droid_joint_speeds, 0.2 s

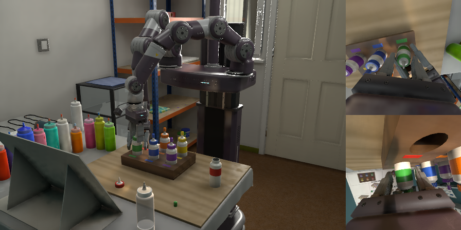R joints -1 37 85 61 -30 -60 -2, 450 -86 82, 71 44 -55, -52 85 1, 60. L joints -35 54 29 61 0 37 -165, 454 -82 125, -1 0 -100, -33 -94 0, 45. Torso joints 804. Base. Camera 1358 728 597, -78 -54 -30, -57 82 -1

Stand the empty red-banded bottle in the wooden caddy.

[0.00, 0.00, 0.00, 0.00, 0.00, 0.00, 0.00, 0.36, 0.00, 0.00, 0.00, 0.00, 0.00, 0.00, 0.00, 0.52, 0.000, 0.000, 0.000, 0.00]
